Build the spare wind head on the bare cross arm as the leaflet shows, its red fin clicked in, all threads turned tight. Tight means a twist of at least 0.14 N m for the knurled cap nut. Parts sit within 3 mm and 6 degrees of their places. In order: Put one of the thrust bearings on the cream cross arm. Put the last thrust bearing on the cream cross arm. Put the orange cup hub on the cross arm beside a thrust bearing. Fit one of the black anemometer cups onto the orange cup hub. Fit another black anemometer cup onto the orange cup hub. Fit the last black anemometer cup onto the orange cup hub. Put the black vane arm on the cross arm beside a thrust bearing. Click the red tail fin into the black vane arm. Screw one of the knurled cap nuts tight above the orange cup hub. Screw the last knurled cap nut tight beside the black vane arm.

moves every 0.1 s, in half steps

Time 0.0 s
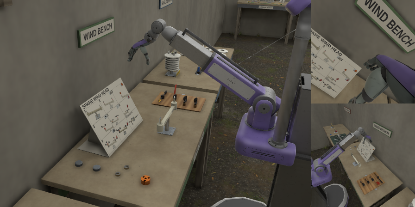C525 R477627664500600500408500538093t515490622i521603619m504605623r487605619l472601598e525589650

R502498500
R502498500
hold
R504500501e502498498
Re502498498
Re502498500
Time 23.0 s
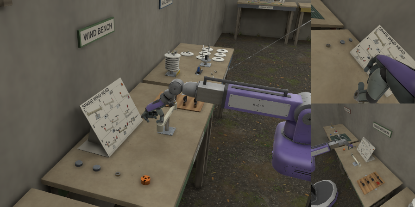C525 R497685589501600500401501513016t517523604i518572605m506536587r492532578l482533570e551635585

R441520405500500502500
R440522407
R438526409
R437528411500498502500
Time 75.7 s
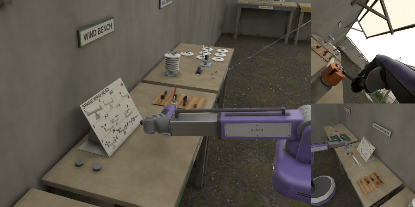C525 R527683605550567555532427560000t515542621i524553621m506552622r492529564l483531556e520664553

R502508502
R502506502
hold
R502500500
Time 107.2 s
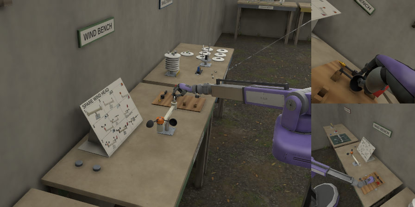C525 R537715745436574520430433524002t515540621i523560622m506553623r491531578l482532569e601689711

Rt501510496r500499496l502499496
Rt500510496m499491496r500499496l502500496
Rm498491495r500499496l501500496
R500492498t500511495m498490495r500499496l501499496
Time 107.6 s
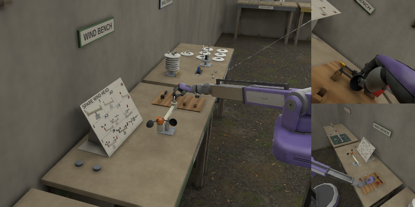C525 R537715745436574520430433524000t516542621i523558622m507553623r492530573l484531563e601689711

R500486498t500512495r500499496l501499496
R500478498i499496499r500499496
R502476498t500512495r500499496l500500498
R499472494i499495499r500499496
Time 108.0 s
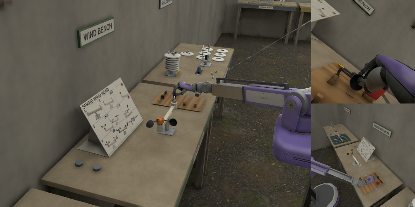C525 R537711745436574520430433524000t516543620i523559622m505551622r492529569l484530559e601686711

R496470487502498500500i499494499r500500496l500501499
R489464471500496498500t500512494r500500496l500501499
R478462453497494493500t500513494i499493498m500491495l500501499
R466462431497492485500t500515494i499492498m500490495r500500497
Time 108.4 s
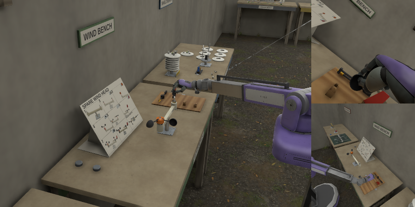C525 R535705740437575518428434523000t516542620i523558622m506551622r492528566l483531557e599679707

R459462413494490477500
R456460400493488470500t499516493m499489495r500501497
R455462394494488468500
R455462392494488466500t498517492
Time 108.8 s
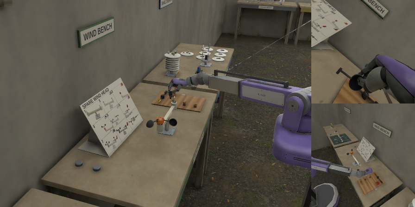C525 R527699721451586511416450519000t518542621i524557622m508551623r492529564l483531556e590665693

R457462392494488468500
R459462393495486473500
R464462389496486479500
R468460390498486487500
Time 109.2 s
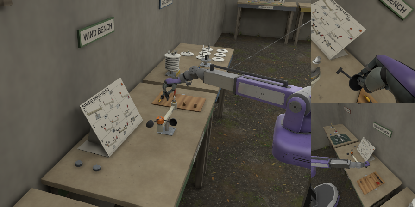C525 R519692700467594505406467513000t518542621i524557622m508551623r492529564l483531556e578652679

R470460389501484496500
R474462389501484506500
R476462390501486514500
R480462388499486524500
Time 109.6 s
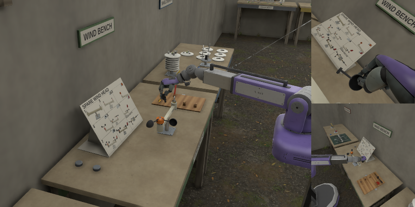C525 R513684677465594503406465503000t518542621i524557622m508551623r492529564l483531556e575646662

R482464389500486531500
R485468387500488535500t496517492i499494498
R485470387499488536500
R485474387499488536500
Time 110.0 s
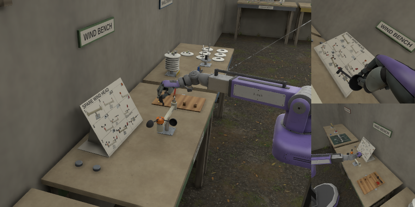C525 R508677655446584499416446495000t517542621i524557622m508551623r492529564l483531556e579649645

R484480389498488534500
R485486397497490526500
R486494410499492518500
R489500431498492510500
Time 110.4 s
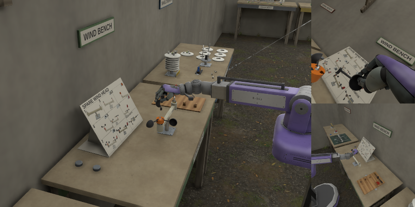C525 R505674634432573495428431490000t517542621i524557622m508551623r492529564l483531556e580654630

R492506454499494504500
R497508475
R500506490
hold
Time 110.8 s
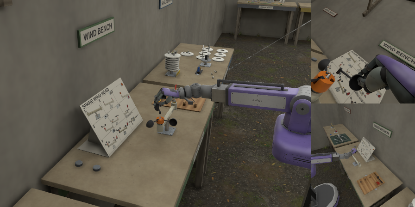C525 R503676627431572493429430489000t517542621i524557622m508551623r492529564l483531556e579656625

R502498500
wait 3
Rt495516493i499495499m497489494
R502498502
hold
hold
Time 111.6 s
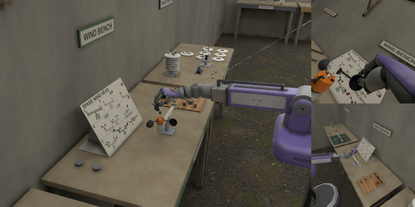C525 R503676628431572493429430489000t517542621i524557622m508551623r492529564l483531556e579656626

hold
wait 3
R502506500498500498500
R502514502497502493500
R501520504495502493500
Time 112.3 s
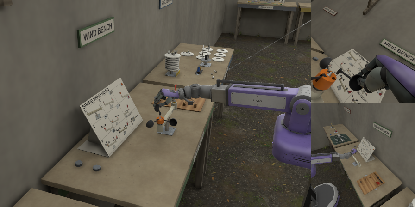C525 R503678628432573493427432490000t517542621i524557622m508551623r492529564l483531556e579656626

R501518504497504493500
R504512503499502496500
hold
hold
hold
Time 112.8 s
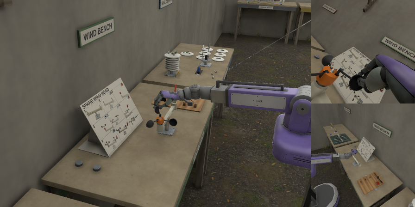C525 R503680628434575492426434491000t517542621i524557622m508551623r492529564l483531556e578657626

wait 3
R500498500500502498500
R498498500502502498500
R500502498
R502504498t494516492i499496499m497488493
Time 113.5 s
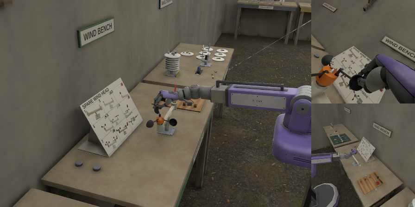C525 R503680628435576494425434491000t517542621i524557622m508551623r492529564l483531556e578657625

R502506500
R502508500
R502508500t497516493m500489495
R502508500
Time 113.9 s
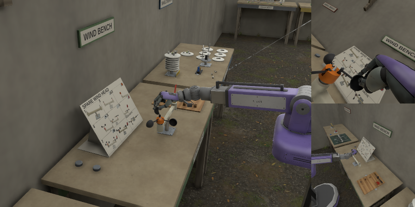C525 R503682628435575494425434491000t515542621i524557622m504551622r492529564l483531556e578658625

R502508502
R502508502
R502508502
R500506500500498500500
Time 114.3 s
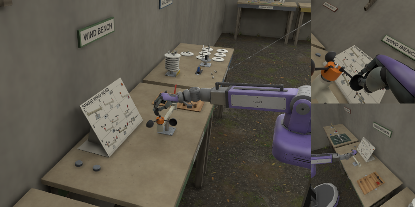C525 R503684628435575494425434491000t515542621i524558622m505551623r492529564l483531556e578660625

R496504499500492500500
R494500499500486500500t496512494i499496499m500490494
R494498501
R498498502500494500500
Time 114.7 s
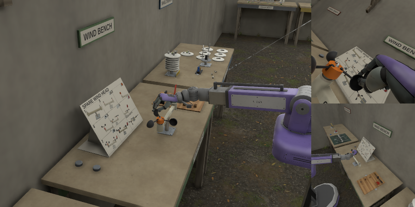C525 R502685628435576490426435487000t516542621i524558622m508551623r492529564l483531556e576660628

Rt494513494
hold
Rt494515493
Rm497489494
Rt494516493
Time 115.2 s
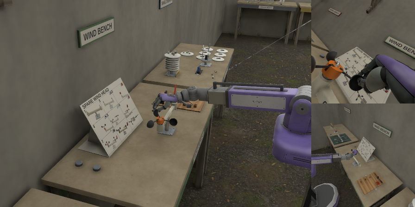C525 R502685628436576489426435486000t517541621i523557622m508551623r492529564l483531556e575661628

Ri500496499
Rt494516492m497488493
hold
hold
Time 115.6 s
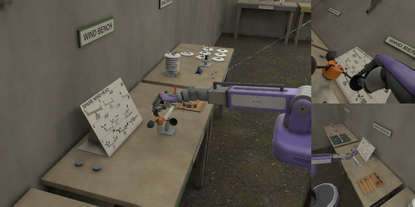C525 R502685627436576489426435486000t515542621i524557622m505550622r492529564l483531556e575661628

Rt496513494m500491495
R502498502500502500500t499505498i500498500m501496498r500500499
Rt501500500i500501500m501500500r499500500l499500500
R502498500500500500500t500499500m500501500r499500500l499500500
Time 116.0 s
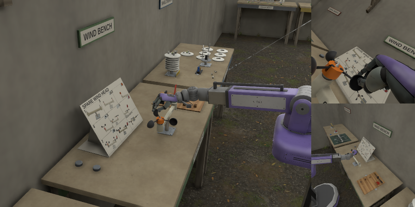C525 R502685628436576489425435487000t517541621i525558622m506551623r492529564l482531556e576660628

Rt499499500r500500499l501500500
Rt499499500i500501500m500501500r501500500l501500500
Rt499498500i500502501m500502500
Rt499493500i500506501m499508500r500500503l500500502
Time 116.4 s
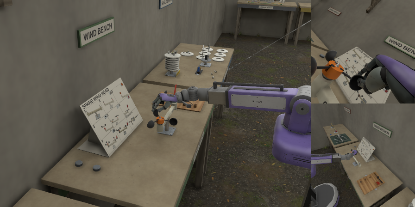C525 R502685628436576489426435486003t516539622i524560622m506553623r493529564l483531556e576660628

Rt498488500i499508501m500515499r499499505l500500508
R504496501t498483500i499510501m500515500r499501509l500500506
R510488502t499486500i500511500m501513500l500501509
R518478503t500492500i500508499m501508500r500501505l500501504
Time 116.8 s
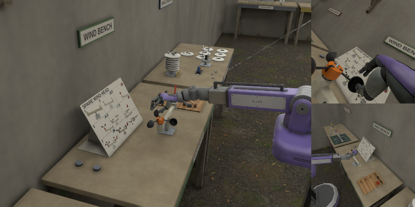C525 R503683628436576489426435486033t515523622i524572624m506570623r492530573l482531564e576660628

R524472504i500503499r500501503l500501503
R524472504m500502500r500501503l500501502
R515478507500502498500r499502504l500501505
R506482513501506496500t500501500
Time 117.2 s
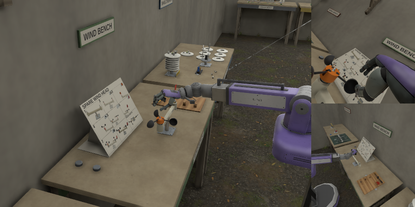C525 R506679629436576490425435487037t515521622i524573623m506573623r491531577l482532568e580656628

R498494524502508488500
R491504535504510480500
R485516546503514472500l500500501
R481526556502516468500
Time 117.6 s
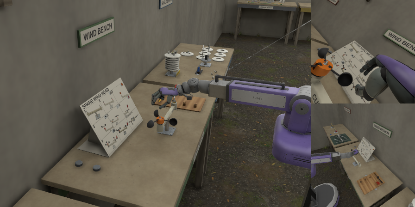C525 R504681637448585496415447492036t515522622i524573623m506573623r491532579l482532570e576651631

R478536565503516464500
R474544570503516464500
R471552578501518464500
R470560582499520463500
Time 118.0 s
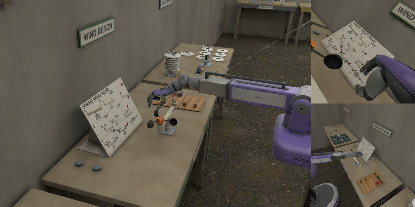C525 R499691651470595500405470502036t515522622i524573623m506573623r491532579l482532570e564650639

R468560582499520463500
R469558576498520467500
R476548561497518471500
R483536546497516473500
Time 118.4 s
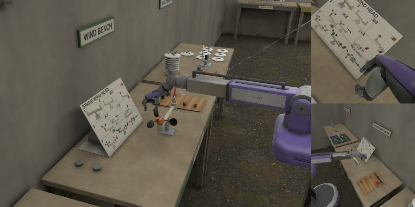C525 R494703665492600500402492515036t515522622i524573623m506573623r491532579l482532570e549653650

R491522527497514481500
R495510513500512488500
R501502504
hold
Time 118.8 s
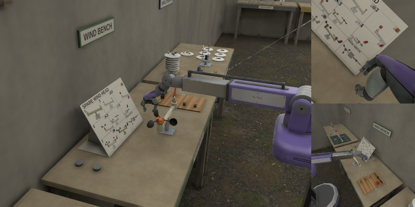C525 R494705668500600500402500522036t515522622i524573623m506573623r491532579l482532570e543653652

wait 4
R502498498
hold
R502498498
hold
hold
B500497500
B501490500
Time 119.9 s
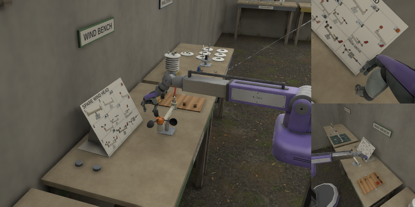C525 R494705668500600500402500522036t515522622i524573623m506573623r491532579l482532570e543653652

B501479500
B502467500
B503456501
B503448501
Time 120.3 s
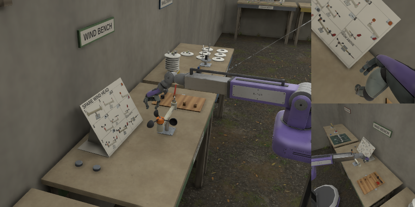C525 R498705680500600501402500522036t515522622i524573623m506573623r491532579l482532570e548653665

B503442500
B504438500
B505435501
B504435501
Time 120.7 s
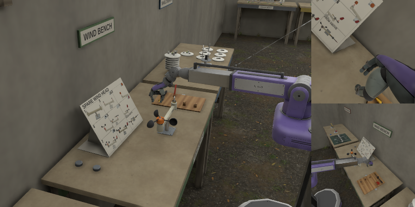C525 R506705705500600500402500521036t515522622i524573623m506573623r491532579l482532570e556653690

B504436500
B503439500
B503445501
B503454501
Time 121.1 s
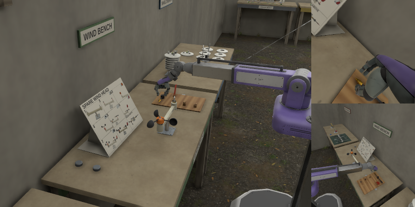C525 R515705730500600500402500521036t515522622i524573623m506573623r491532579l482532570e565653714

B503463500
R501498496500502500500 B502473500
B501484500
R501496496500500500500
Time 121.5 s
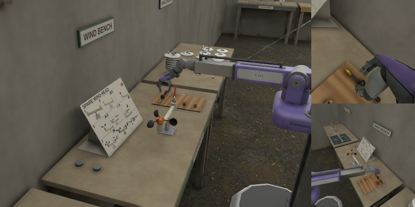C525 R519705742500600500402500522036t515522622i524573623m506573623r491532579l482532570e568653726

hold
hold
hold
hold
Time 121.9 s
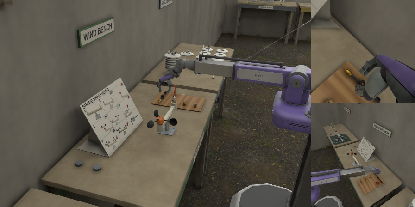C525 R519705741500600500402500522036t515522622i524573623m506573623r491532579l482532570e568653726

R501500506500502500500
R500504512500504500500
R495508526500508500500
R494512533500510500500
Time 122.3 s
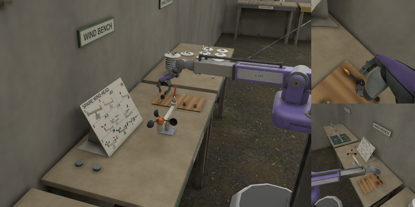C525 R518706744500600500403500524036t515522622i524573623m506573623r491532579l482532570e567654728

R493516539500512500500
R495520538500512500500
R497520528
R499516516500504500500
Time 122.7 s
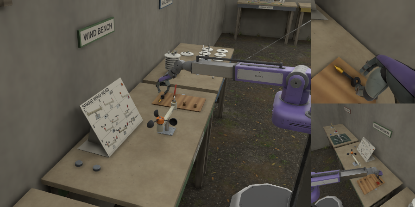C525 R516710751500600499405500531036t515522622i524573623m506573623r491532579l482532570e565657733

R501508506
hold
R502498500
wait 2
R502508498
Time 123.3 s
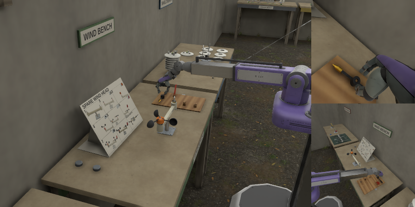C525 R516712752500600500405500532036t515522622i524573623m506573623r491532579l482532570e565659733

R500518498502502502500
R500528500
R502530500
R502526500
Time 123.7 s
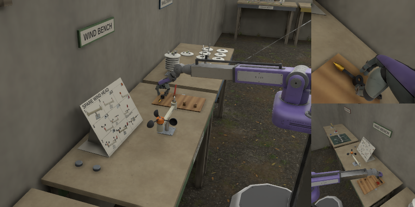C525 R516717752500600500405499533036t515522622i524573623m506573623r491532579l482532570e565663733

R502518498
hold
R502502500
hold
hold
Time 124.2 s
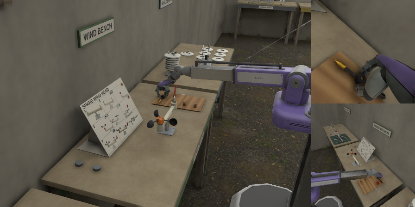C525 R516720752499600500405499533036t515522622i524573623m506573623r491532579l482532570e565666733

hold
Rt500503500i500498500m500497500
Rt500504500i500497500m500495500
R502498498i500497500
Rt500504500i500496500m500495500
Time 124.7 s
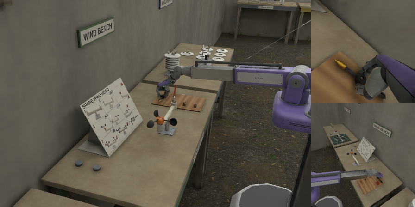C525 R516720752499600500405499533029t515525622i524570623m506569623r491532579l482532570e565666733

R502500500m500495500
R502500500t500499500i500496500
Rt500498500i500496500m500495500
Ri500496500m500495500
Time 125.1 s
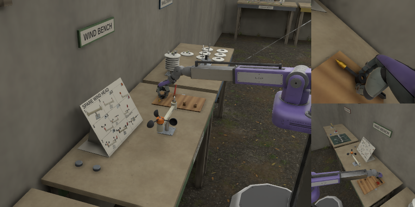C525 R516720752499600500405499533025t515525622i524566623m506563623r491532579l482532570e565666733

Ri500496500m500495500
Ri500496500m500495500
Ri500496499m500501500
Rt500501500i499500500m500499499
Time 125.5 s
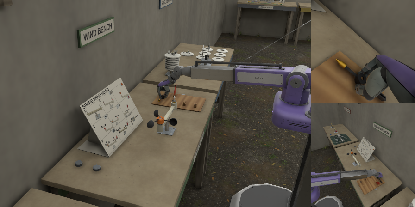C525 R516720752499600500405499533023t515524622i524562623m506561623r491532579l482532570e565666733

Rt501507499i499498500m500496498r500499498
R502494498t501512497i499495499m500493497r500499496l501499496
R502484500t501507498i500496499m500495498l502499496
R502474500t501507498i500495499m500495498r500499496
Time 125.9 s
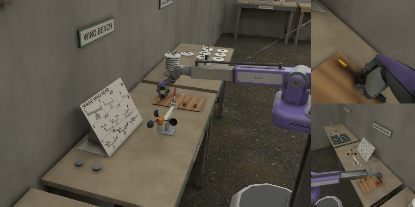C525 R516719752499600500405499533021t515526621i524563623m506561623r491531576l483531567e565665733

R502468500t501508498m500494498r500499496l502500496
R502464498t501510498i499495499r500499496l501499496
R503460494r500499496
R505452485t500511498i499494499m499493498r500499496l500499496
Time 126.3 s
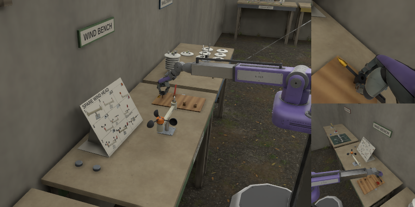C525 R516712751499600500405499533020t515526622i524562623m507560623r491530572l484530562e565660732

R506440469t500511497r500499496
R510432447t500513496i499493498m499492497r500499496l501500497
R514434425t501515495r500499496
R517438408i499493498r500500496l501501498
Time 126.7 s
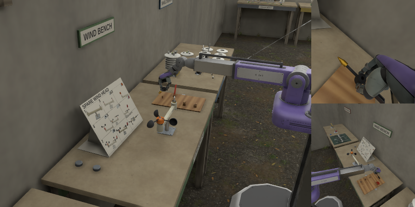C525 R518699740499600501406499533019t515527622i524562623m506559623r492528568l484530559e567649723

R519446398r500500496l500501499
R518450395m500492496r500500496l500501499
R520454394
R522456394
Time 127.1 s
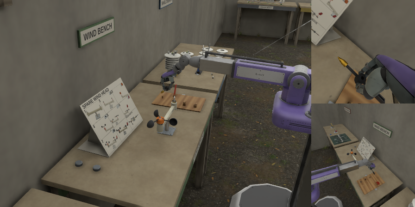C525 R521690719499600501406499533019t515527622i524562623m506559623r492529565l483531557e572641705

R522458392r500500497
R522458392
R524456395
R526458395
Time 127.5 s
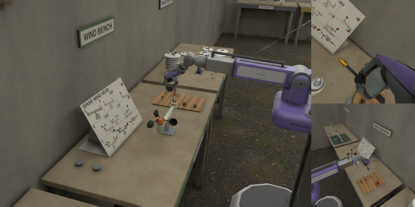C525 R525683700499600501406499533019t515527622i524562623m506559623r492528565l483531556e577634686

R528460397
R526470403
R524480417
R518494438
